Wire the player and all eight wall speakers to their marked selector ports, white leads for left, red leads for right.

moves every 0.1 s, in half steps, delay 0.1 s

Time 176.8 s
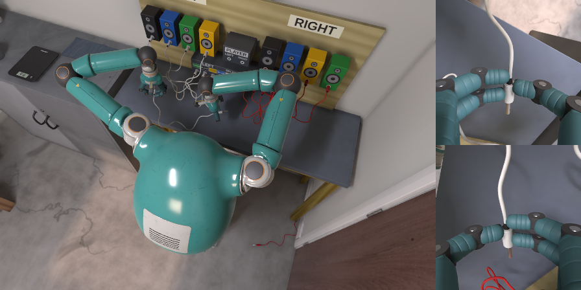C563 R500761423516598513475491596005t500487629i512506631m488511631e561685402 L431744437493600500400493497004t500513629i512493631m488490631e362694418

R514480531507446503500 L591430469498534492500
R516482535505446504500 L593432473500536493500
R515486537505446504500 L593436484507532491500
R515488540505446504500 L593442500513528490500t500489493i500510494m500510494
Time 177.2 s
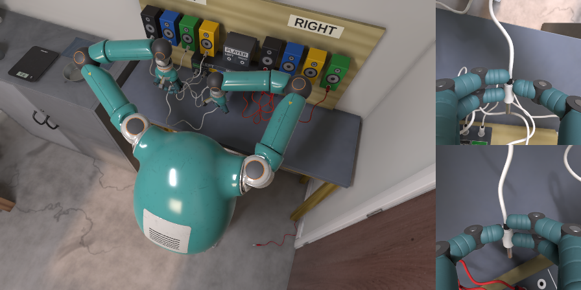C563 R503756430506597522439486578005t500487629i512506631m488511631e570686399 L452729430498600502403497524004t500513629i512493631m488490631e378688432

R512492540505446504500e534518487 L591450520517520490500t500489494i500509495
R511494542505448504500e530516487 L585458538517514490500e572478527
R509498543502454503500 L575468548514508492500t500489493i500510494e562482519
R508498542502462503500 L561478552510502494500t500487492i500511493m500511493e550488514
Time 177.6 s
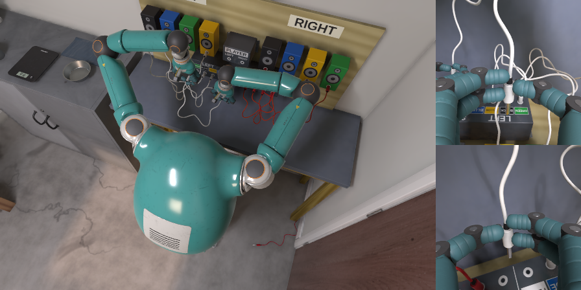C563 R506754439493597525414482548005t500487629i512506631m488511631e578690396 L471718435505599513407500537004t500513630i512493631m488490631e396683441

R506502538502474503500 L545486545t500486491i500512493m500512493
R505500532501484502500 L530492535503500498500i500513492m500513492
R503502521 L517498525t500487492i500512493m500512493
R501500513 L508498514t500489494i500509495m500510495
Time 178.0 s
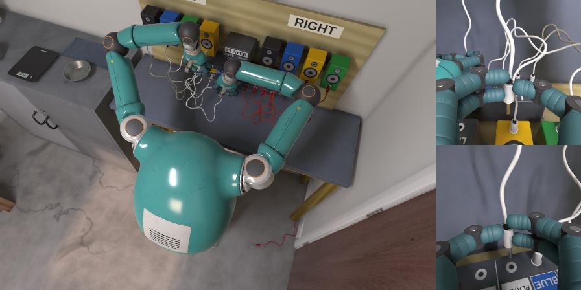C563 R507755447487596524407480532005t500487629i512506631m488511631e580694396 L480715444507598517407501538004t500513630i512493631m488490631e405681444

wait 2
Li500510494
hold
R501500502
R502502508
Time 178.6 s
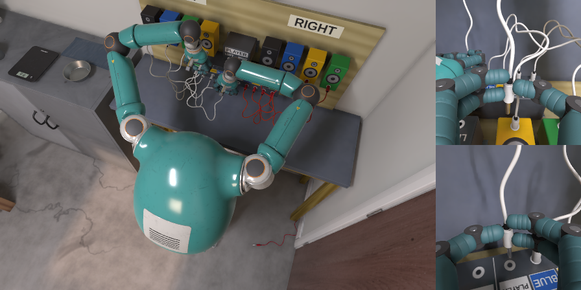C563 R507755448487596524407480532005t500487629i512506631m488511631e579694396 L481715445508598517407501537004t500513630i512493631m488490632e406681444

R504502514500504500500
R504502519498506501500
R506500522498506501500
R507500519
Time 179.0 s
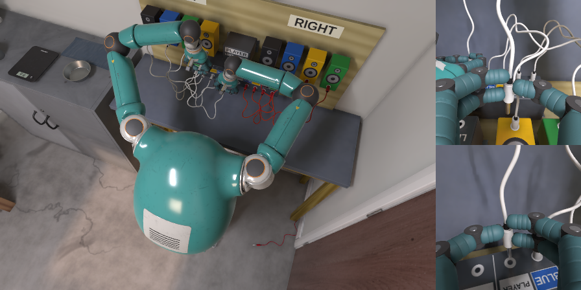C563 R508755451488596523408480534005t500487629i512506631m488511631e578695397 L481715445508598517407501537004t500513630i512493631m488490632e406681444

R505500516
R503500512 L502500499
R503500510
hold
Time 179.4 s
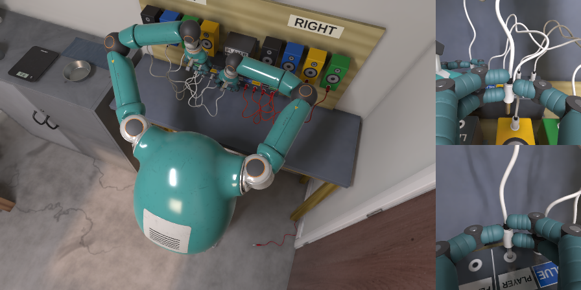C563 R509755455488596523409480536005t500487629i512506631m488511631e578696398 L481715445508598517407501537004t500513630i512493631m488490632e406681444

hold
hold
R501500506
R505500513
R507500519
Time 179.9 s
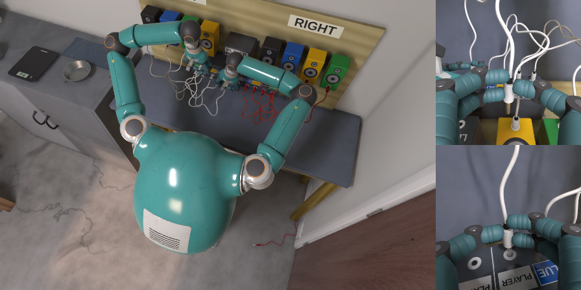C563 R510755456488596524409480536005t500487629i512506631m488511631e578696398 L481715445508598517407501537004t500513630i512493631m488490632e406681444

R509500527t500511494m500490495
R510500529m500491495
R513500530t500512493i500490494m500490495
R510502524t500513492i500489493m500489494
